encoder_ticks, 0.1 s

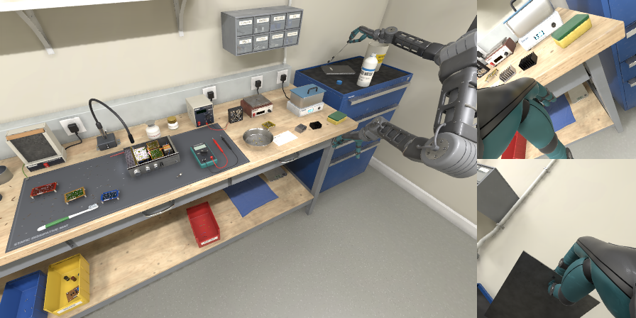R joints 44 37 -22 61 107 -28 -64, 785 -360 926, 68 31 -66, 60 27 75, 0, tips 15 36 123, 21 46 124, 4 47 123, -12 47 120. L joints -47 49 -13 133 -11 -47 56, 257 266 623, -1 -1 -100, -100 1 1, 96, tips 15 12 123, 21 -106 124, 4 -106 125, -13 -107 122. Torso joints 494. Base. Camera -153 1203 1346, 62 -42 -66, -57 -82 -1
2546,2466,1797,2745,3266,1724,1319,0,15,36,123,21,46,124,4,47,123,-12,47,120,1508,2603,1905,3566,1928,1509,2690,96,15,12,123,21,-106,124,4,-106,125,-13,-107,122,494,0,0,2048

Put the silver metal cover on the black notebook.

2552,2450,1798,2731,3260,1738,1304,0,15,68,108,17,19,106,5,38,117,-11,42,118,1509,2604,1905,3565,1929,1509,2689,96,15,12,123,21,-106,124,4,-106,125,-13,-107,122,494,0,0,2048
